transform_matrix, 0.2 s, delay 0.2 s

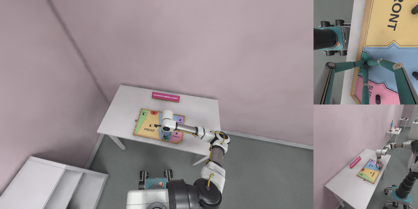R 434 -87 34, -15 3 -99, 83 -54 -14, 10, tips 0 -11 199, 10 6 199, -10 5 199. Base. Camera 82 -9 1062, 56 -2 -83, -4 -100 0
matrix: 0.537 0.830 -0.152 0.434 0.842 -0.539 0.029 -0.087 -0.057 -0.144 -0.988 0.034; gripper: 0.010; thumb: 0.000 -0.011 0.199; index: 0.010 0.006 0.199; middle: -0.010 0.005 0.199
base: 0.000 0.000 0.000

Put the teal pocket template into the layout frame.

matrix: 0.516 0.856 -0.014 0.431 0.856 -0.516 -0.001 -0.085 -0.008 -0.012 -1.000 0.029; gripper: 0.000; thumb: 0.000 0.000 0.195; index: -0.006 -0.002 0.192; middle: 0.006 -0.002 0.192
